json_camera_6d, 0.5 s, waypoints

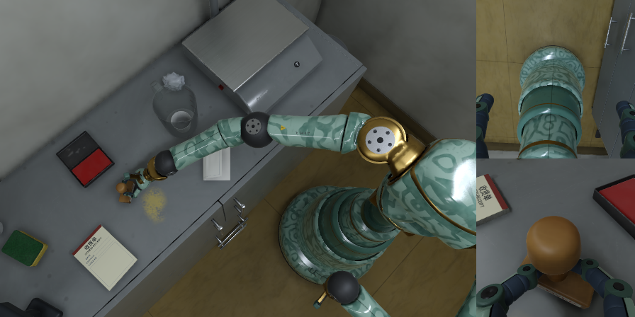R -315 87 994, -78 44 45, -34 -90 28, 10, tips 0 -10 96, 0 11 96. L 227 330 934, 0 30 95, -69 -69 22, 83, tips 0 50 96, 0 -49 97. Camera 1015, 0 -30 -95
{"right": {"position": [-0.315, 0.087, 0.994], "rotation": [-0.531, -0.064, -0.845, -0.341, -0.897, 0.283], "gripper": 0.010, "thumb": [0.000, -0.010, 0.096], "index": [0.000, 0.011, 0.096]}, "left": {"position": [0.227, 0.330, 0.934], "rotation": [-0.721, 0.660, -0.210, -0.693, -0.687, 0.217], "gripper": 0.083, "thumb": [0.000, 0.050, 0.096], "index": [0.000, -0.049, 0.097]}}

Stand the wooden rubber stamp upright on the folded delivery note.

{"right": {"position": [-0.310, 0.076, 0.965], "rotation": [-0.531, -0.062, -0.845, -0.345, -0.895, 0.282], "gripper": 0.000, "thumb": [0.000, 0.002, 0.090], "index": [0.000, -0.009, 0.086]}, "left": {"position": [0.227, 0.330, 0.934], "rotation": [-0.721, 0.660, -0.211, -0.693, -0.688, 0.216], "gripper": 0.083, "thumb": [0.000, 0.050, 0.096], "index": [0.000, -0.049, 0.097]}}
